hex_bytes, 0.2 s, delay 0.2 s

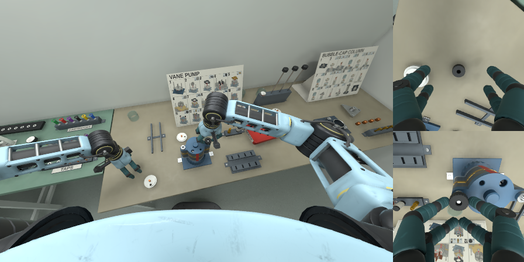R 48 499 292, -3 99 14, -97 0 -23, 28, tips 18 -21 131, 19 23 131, -19 8 127, -19 -8 127. L -307 600 197, 0 100 0, -66 0 75, 89, tips 18 53 131, 19 -52 131, -19 -52 131, -19 52 132. Base. Head 0 57. Camera 1449, 0 84 54, 100 0 0

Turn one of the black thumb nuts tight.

8148517FC73D804297AF880081D8008007EA7FF8008188088007E8808800800800800800800344800800800800800800800800800800800800800800800800800
